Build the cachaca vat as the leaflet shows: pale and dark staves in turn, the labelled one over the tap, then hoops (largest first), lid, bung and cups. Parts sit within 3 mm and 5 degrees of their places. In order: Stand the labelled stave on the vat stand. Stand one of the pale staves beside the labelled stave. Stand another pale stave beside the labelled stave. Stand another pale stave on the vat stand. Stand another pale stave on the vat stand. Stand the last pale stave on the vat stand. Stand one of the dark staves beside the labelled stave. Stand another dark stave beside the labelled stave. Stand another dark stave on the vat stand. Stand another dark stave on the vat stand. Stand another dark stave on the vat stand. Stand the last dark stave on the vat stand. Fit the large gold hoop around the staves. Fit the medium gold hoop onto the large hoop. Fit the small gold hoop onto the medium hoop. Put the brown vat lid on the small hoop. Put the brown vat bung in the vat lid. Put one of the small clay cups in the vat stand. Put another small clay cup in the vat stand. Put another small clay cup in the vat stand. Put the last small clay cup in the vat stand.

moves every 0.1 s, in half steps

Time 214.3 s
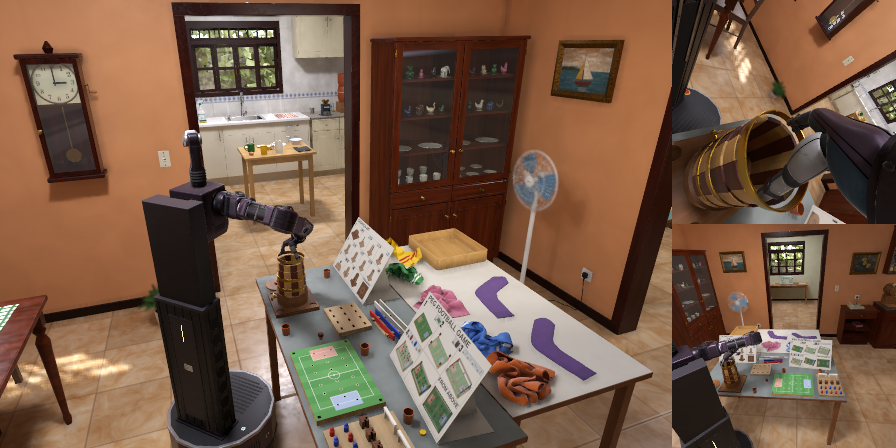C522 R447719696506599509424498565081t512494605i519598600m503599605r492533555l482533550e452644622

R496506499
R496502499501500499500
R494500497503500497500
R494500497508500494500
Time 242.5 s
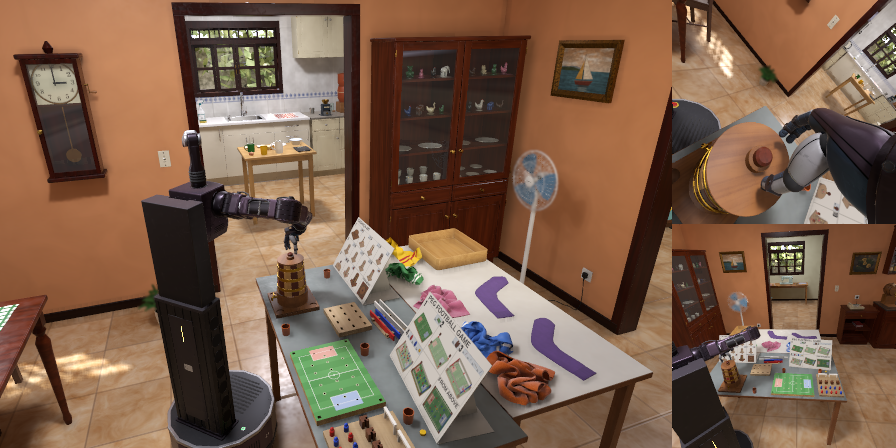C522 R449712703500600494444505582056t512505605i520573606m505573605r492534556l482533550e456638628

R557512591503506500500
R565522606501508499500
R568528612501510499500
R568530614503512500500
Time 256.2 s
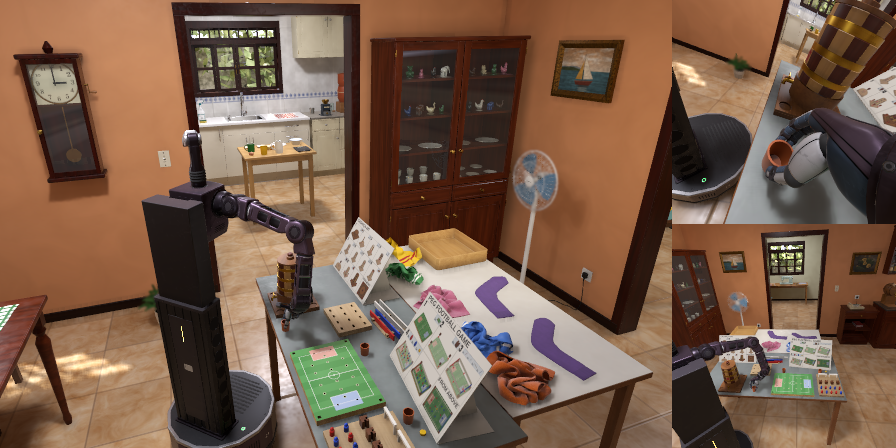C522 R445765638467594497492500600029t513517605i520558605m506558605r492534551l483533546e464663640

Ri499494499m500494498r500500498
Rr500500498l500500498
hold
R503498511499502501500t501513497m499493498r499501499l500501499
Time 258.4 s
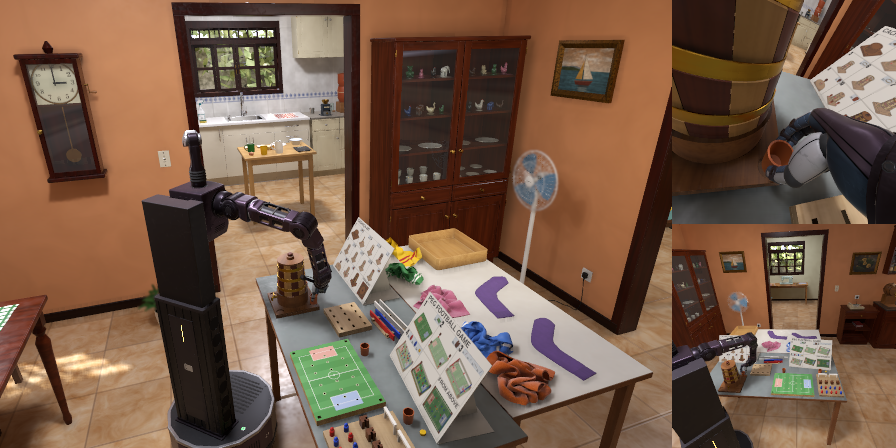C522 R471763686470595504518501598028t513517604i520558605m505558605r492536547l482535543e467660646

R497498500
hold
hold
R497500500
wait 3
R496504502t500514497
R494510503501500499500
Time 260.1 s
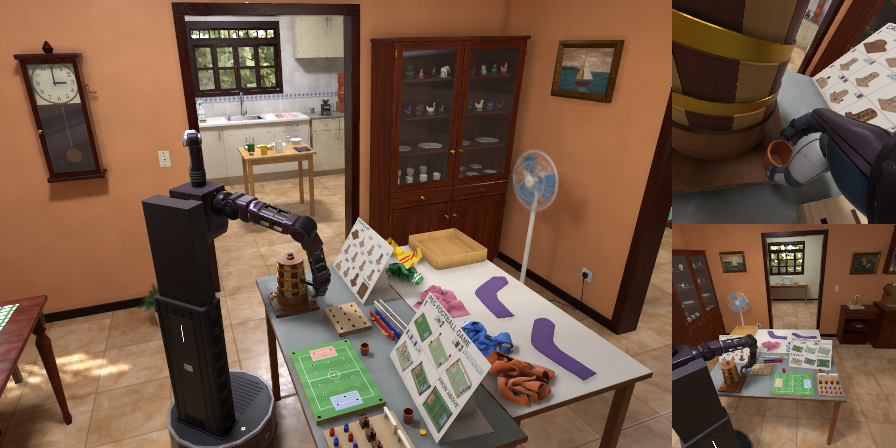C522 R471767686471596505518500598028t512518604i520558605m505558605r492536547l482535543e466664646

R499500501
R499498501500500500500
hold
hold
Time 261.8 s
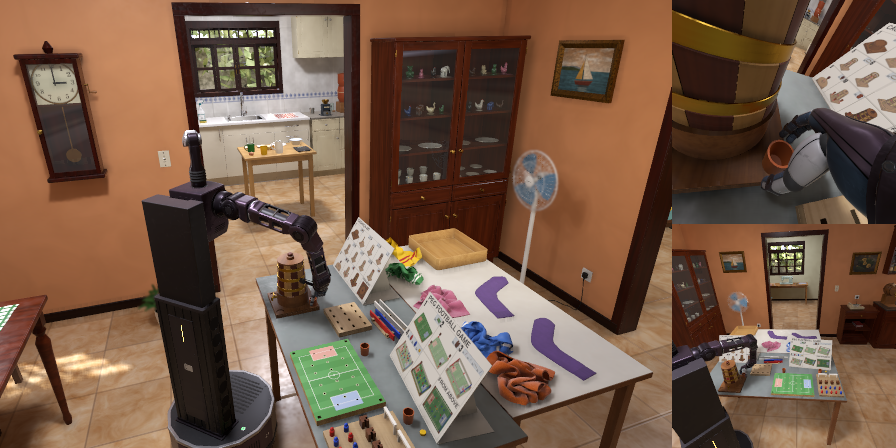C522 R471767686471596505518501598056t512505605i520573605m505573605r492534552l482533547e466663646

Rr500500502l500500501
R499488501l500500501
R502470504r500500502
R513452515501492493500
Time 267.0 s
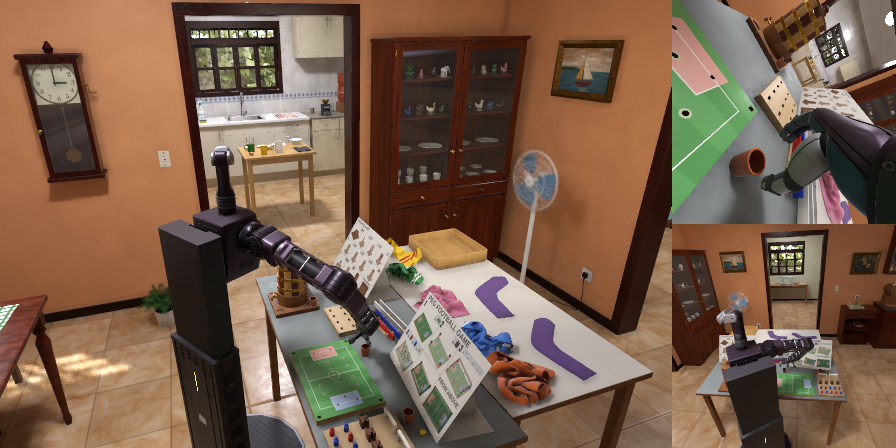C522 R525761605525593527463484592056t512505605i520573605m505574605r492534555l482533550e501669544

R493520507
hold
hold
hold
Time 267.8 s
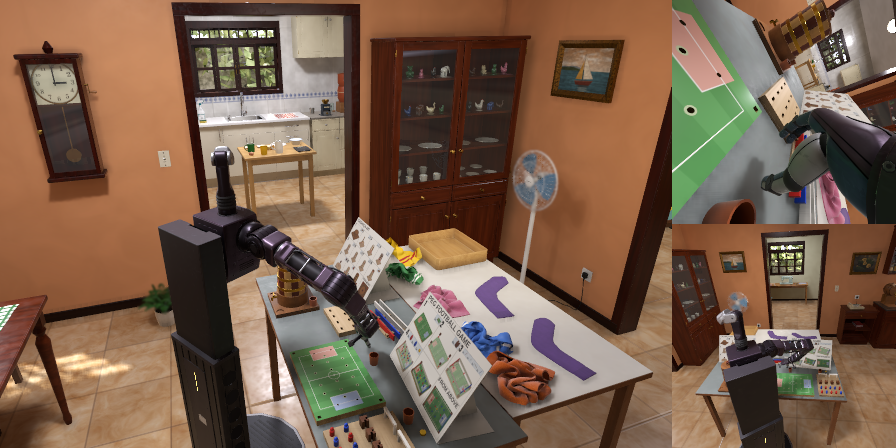C522 R525761605526593527461484591056t512505605i520573605m505574605r492534555l482533550e500669543

R526486450
R531500438
R528512441
R519520460
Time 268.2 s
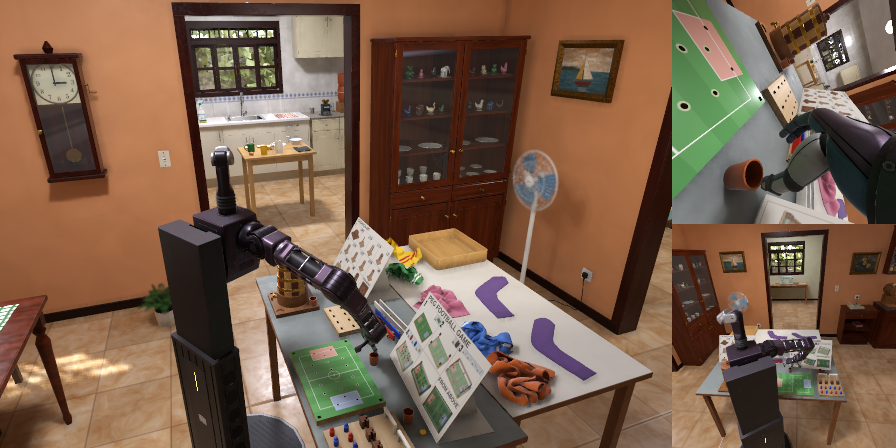C522 R530760593526593527461484591056t512505605i520573605m505574605r492534555l482533550e500667542

R507522481
R501514496
R500506500
hold
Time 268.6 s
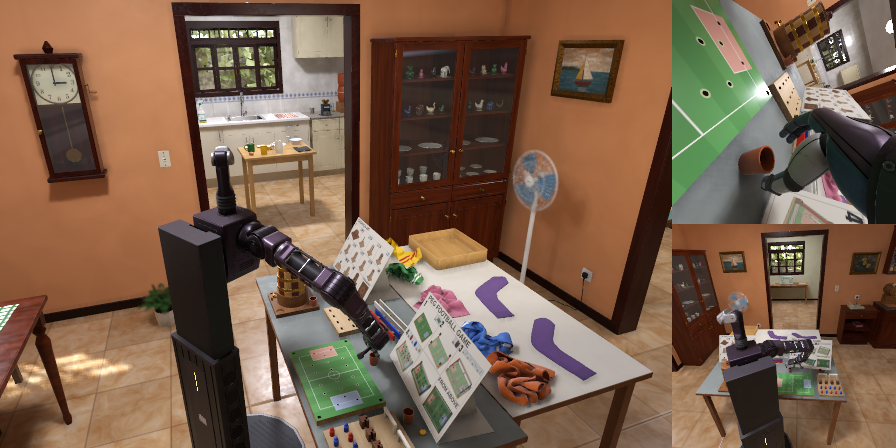C522 R532764591526593527461484591056t512505605i520573605m505574605r492534555l482533550e500670543

hold
hold
hold
R499498501
R500498503
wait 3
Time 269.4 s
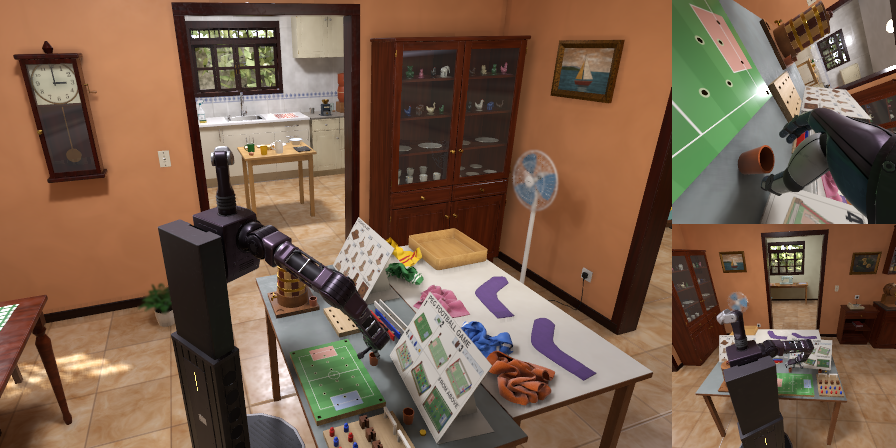C522 R532764591526593527461484591056t512505605i520573605m505574605r492534555l482533550e500670543

R499508501t500505500i500495500m500495500
R499516501
R497524500m500495500
R497526500501500499500t500504500i500495500m501495500
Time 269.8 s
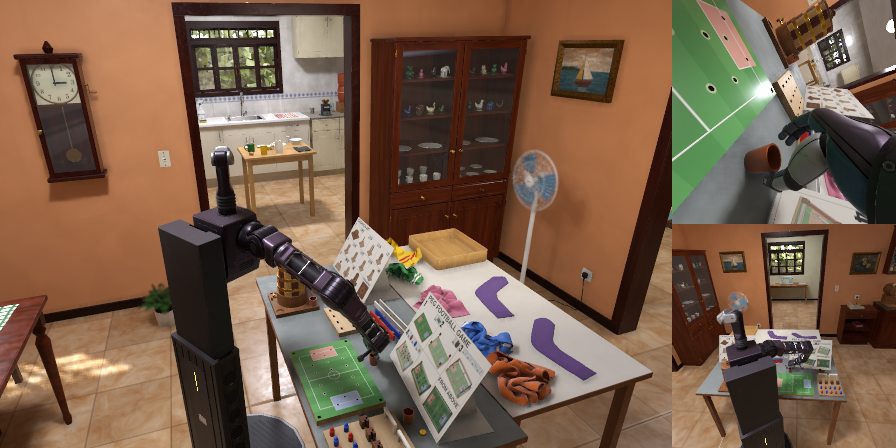C522 R532767591526593528461484591046t512510605i520568605m505568606r492534555l482533550e499673544

R499524501t500504500i500495500m501495500
R499520501t500504500i500495500m500495500
R499510501t500504500i500495500m500494500
Rt500504500i500495500m500494500
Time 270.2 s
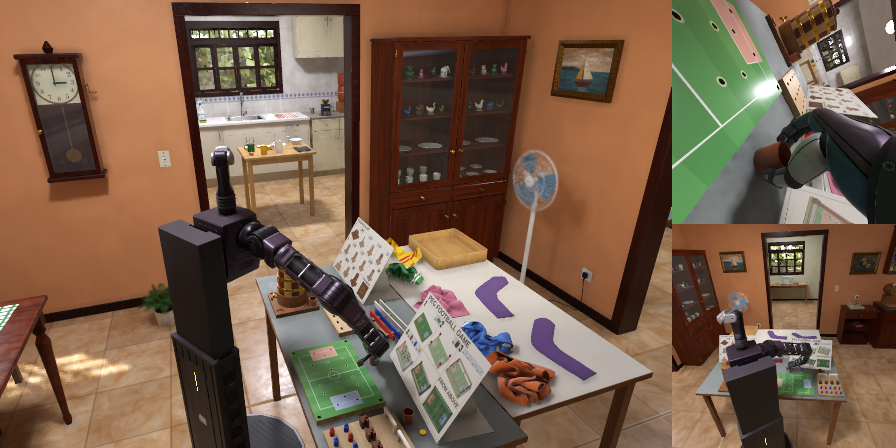C522 R532771591526592528461483591035t513514605i520561605m505561606r492534555l482533550e498678545

Rt500504500i500495500m500494500
Rt500504500i500495500m500494500
Rt500500499i500494500m500499500
Rt500503500i500499500m500498499
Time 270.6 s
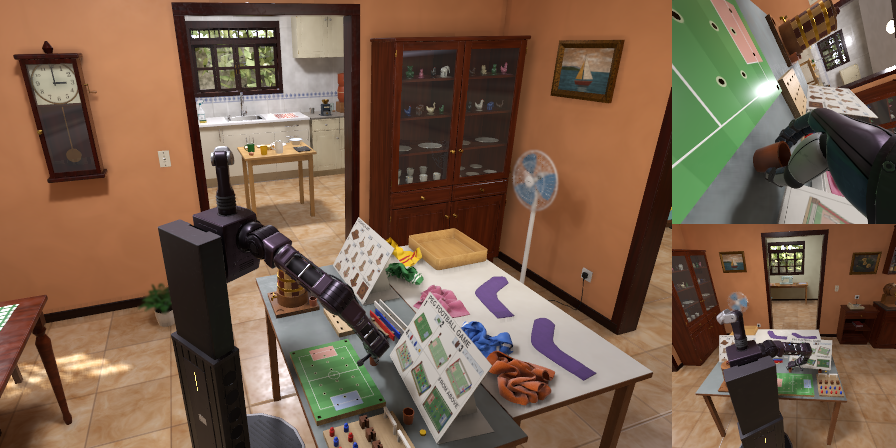C522 R532771591526592528461484591031t512514605i520557606m505558606r492534555l482533550e498678545

Rt501509499i500498499m500496498r500500499l500500499
Rt501515497i499496498m500494497r500500497l500500498
R499492501t501516497i499494498m500493498
R499484501i499493499m499493498l501500498
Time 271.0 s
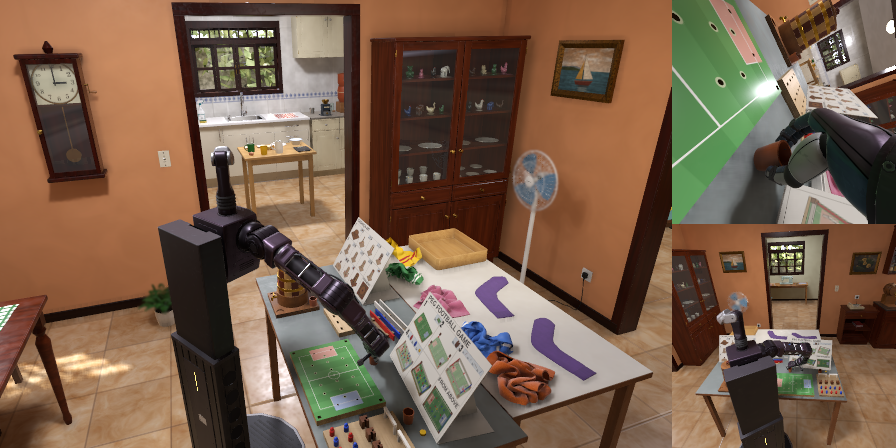C522 R532770591526592528461484591028t513517604i520557605m506557605r492534553l482533548e498677545

R499472501i499492498m499492498r500500498l501500498
R499466501r500500498
R499474501r500500498l500500498
hold
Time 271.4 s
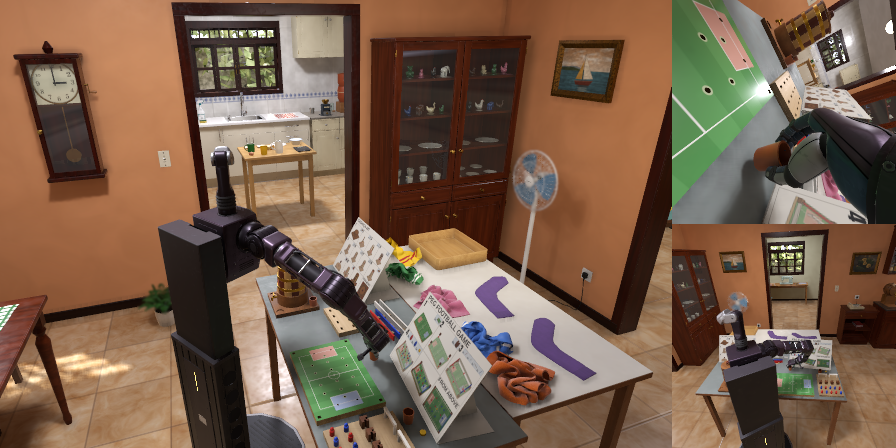C522 R532765591526592528461484591028t513517605i520557605m505556605r492534550l483533546e499672543

Ri500494499m500494498r500500498l500500498
hold
hold
R499476501i499493498r499501498l500501499
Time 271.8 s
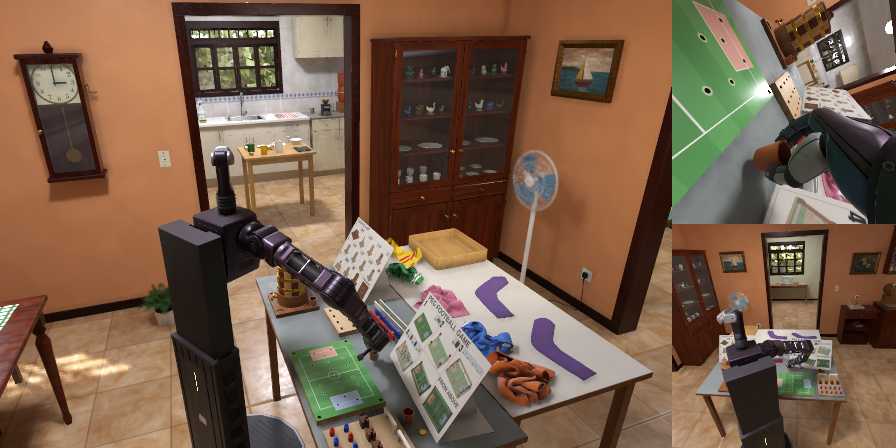C522 R532764591526592528461483591028t513517605i520557605m505557605r492534549l482533544e499672543

R497452503
R489432509500502500500
R475426520
R449434539500504500500r500501499l500501499
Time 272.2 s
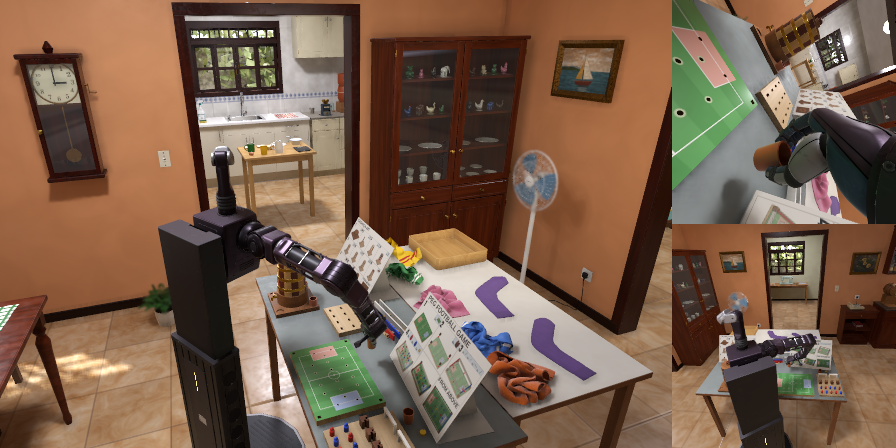C522 R529751593527592528462484591028t513517605i520557605m505557605r491535547l482534544e501659541

R425448558500504500500
R408470567499504501500
R408484570500504500500
R415494563
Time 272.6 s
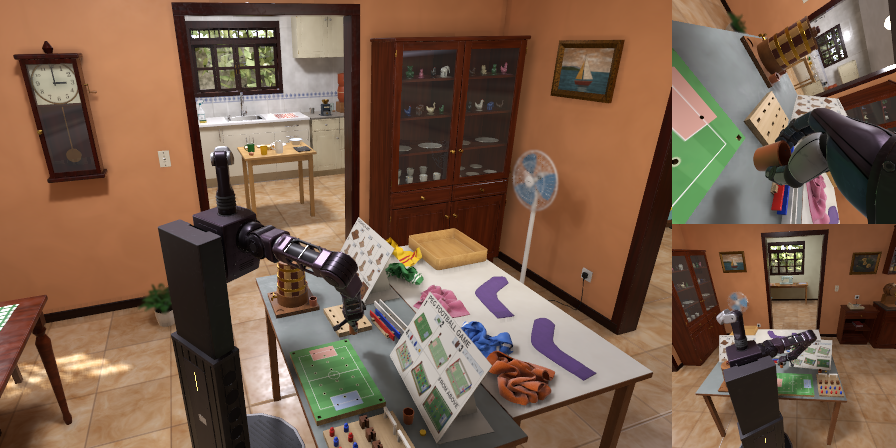C522 R513746605528592526465484592028t513517605i520557605m505557605r492536547l482535543e501651540

R433498550500502500500
R444500541
R446502539501502501500
R444502541
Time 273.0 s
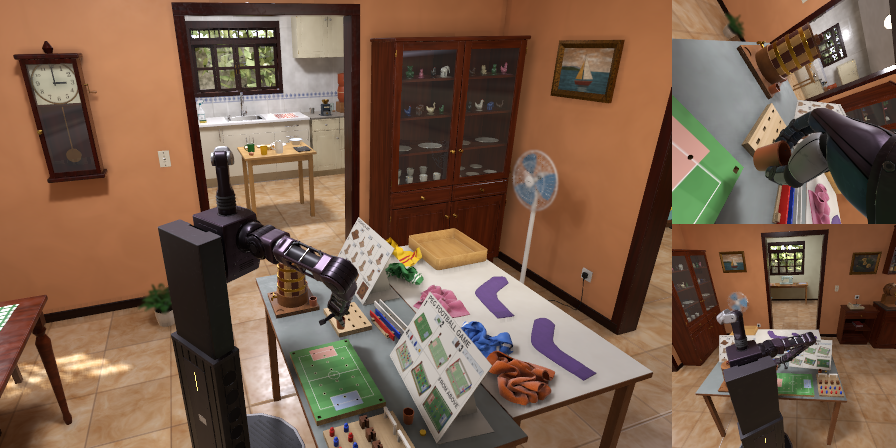C522 R500746614528593526467484593028t513517605i520557605m505557605r492536547l482535543e501656540

R439502547500504500500
R436500552499504499500
R432502554497504500500
R417502564497504500500e507568537
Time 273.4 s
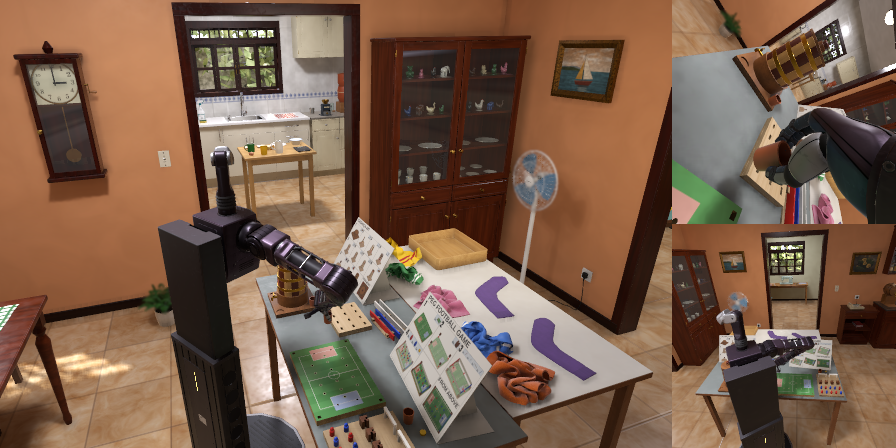C522 R487746625528593525470484594028t513517605i520557605m505557605r492536547l482535543e501665543

R401504575499504499500t500515496r500501500
R392504582499504499500
R387504583499506501500
R389502585499506501500
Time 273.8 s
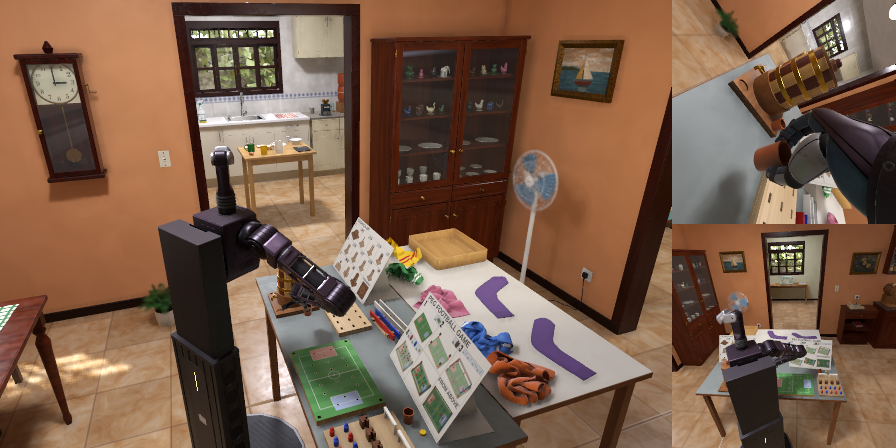C522 R465747641529593523473485595028t512517604i520557605m505557605r492536547l482535543e500686556

R390502583499506499500
R390502583499506499500
R390502583500506500500e418604604
R390504583500506500500e399594597
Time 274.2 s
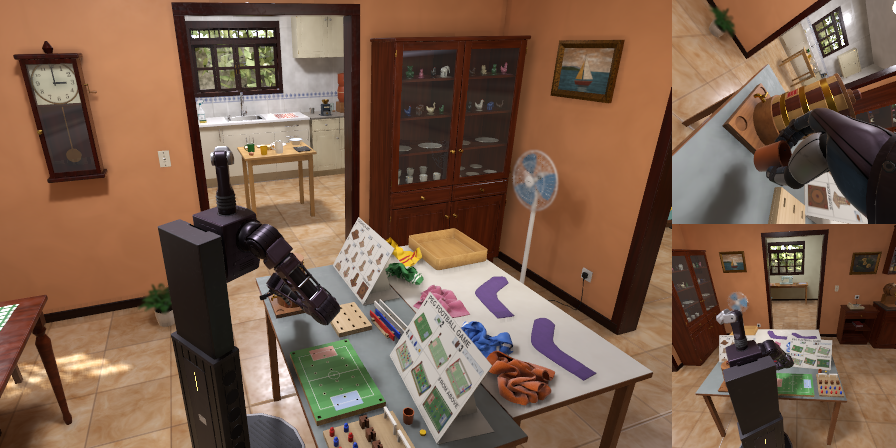C522 R443748657530593521477486596028t512517604i520557605m505557605r492536547l482535543e488710578

R390504583500506500500e392576599
R393502589500506500500e386558596
R402502597500506500500e375544582
R419502605e385526581
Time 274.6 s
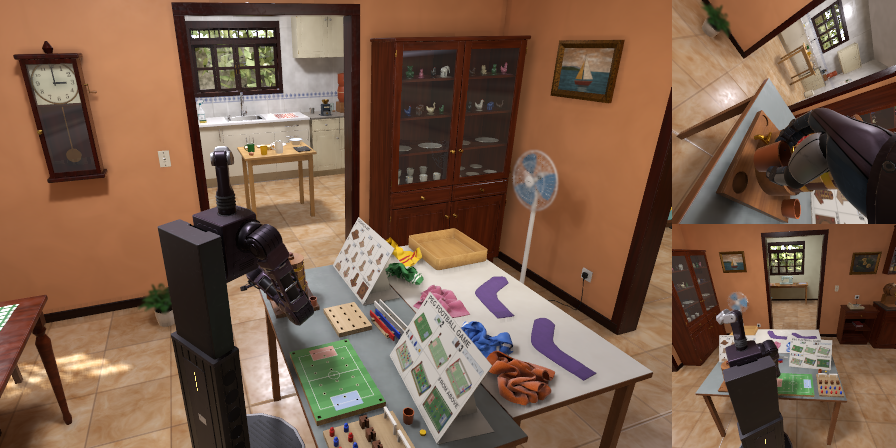C522 R422749676531593519481487597028t512517604i520557605m505557605r492536547l482535543e464723597

R440502612500504500500
R474504617500504500500
R504506620501504501500
R522514607501504501500
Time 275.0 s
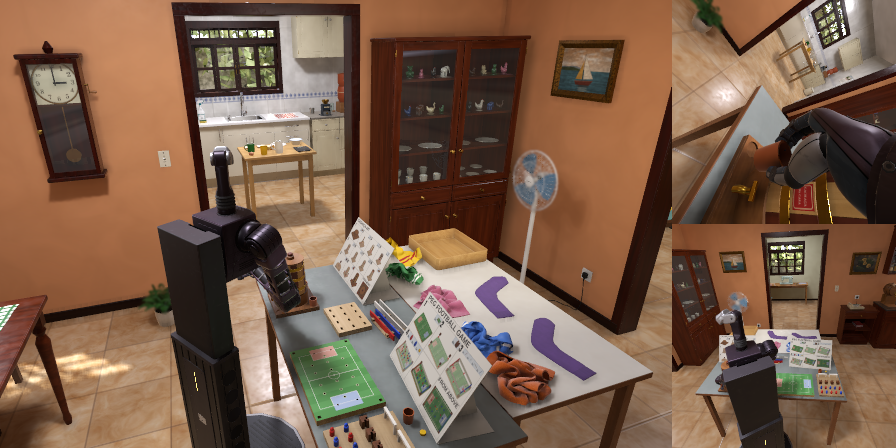C522 R418750699532593517484487598028t512517604i520557605m505557605r492536547l482535543e451721615

R523522589e479480551
R517538558e487488531
R509552528501500501500e500490520
R507556510e512492514
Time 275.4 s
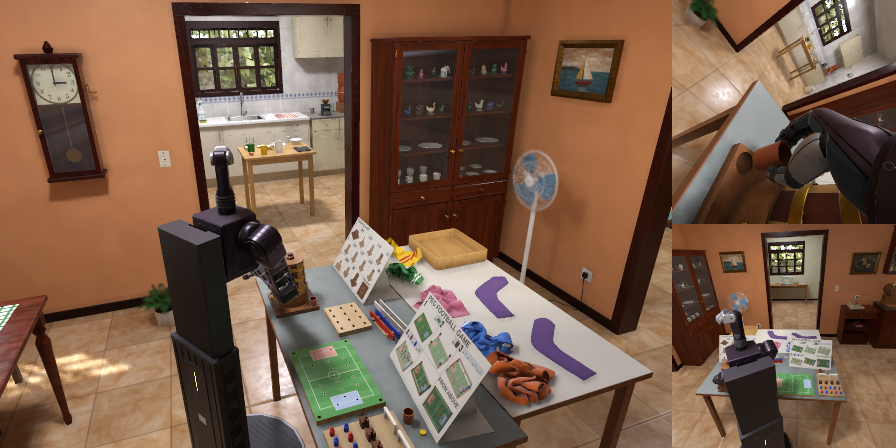C522 R420758709532593517485488598028t512517604i520557605m505557605r492536547l482535543e448718623

R506548503e512492511
R503530500e509496505
Re504498504
hold
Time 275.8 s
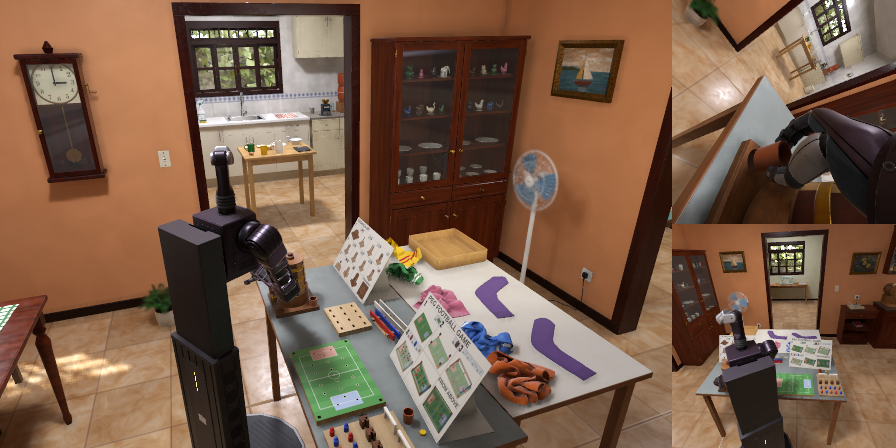C522 R421763710532593517485487598028t512517604i520557605m505557605r492536547l482535543e450717625

hold
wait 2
R500502497
hold
hold
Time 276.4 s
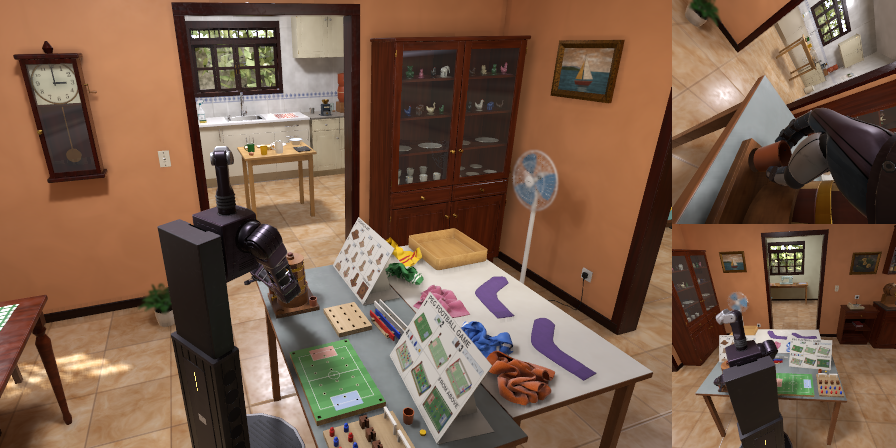C522 R421763709532593517485487598028t512517604i520557605m505557605r492536547l482535543e450717624

hold
R501502501t502515497i498492498
R501506501503502500500
R501510501504502501500e506498503
R500510500504500501500e510496507
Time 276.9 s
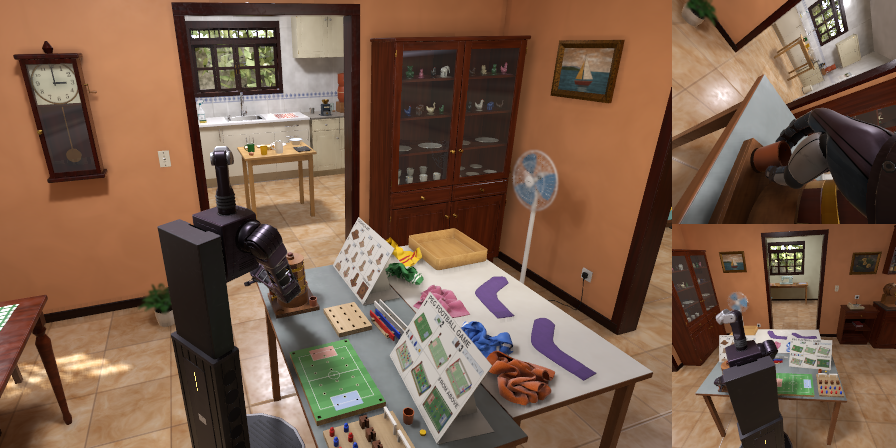C522 R421765709531593519486485598028t513517604i519557605m505557605r492536547l482535543e450717624

R501510501e510494507
R500510500e502498504
R499510501e499500501
R497508500e497500500
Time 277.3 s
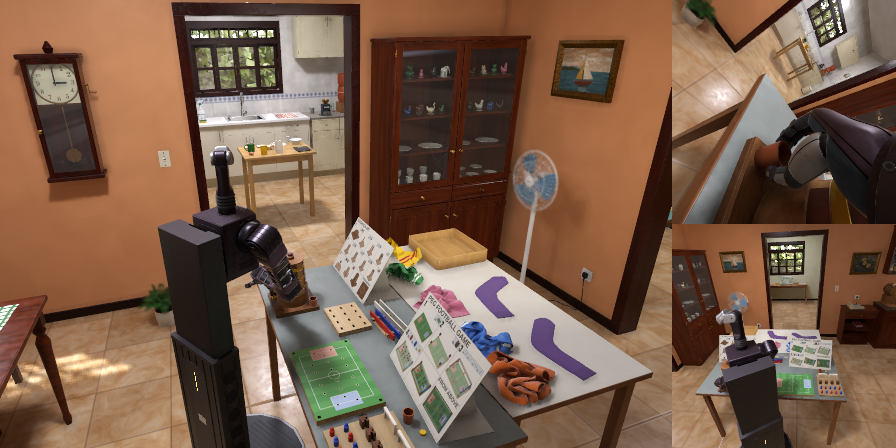C522 R421767710531593519486484598028t513517604i519557605m505557605r492536547l482535543e451716625

R499508499
hold
Rt500515497m501494498
hold
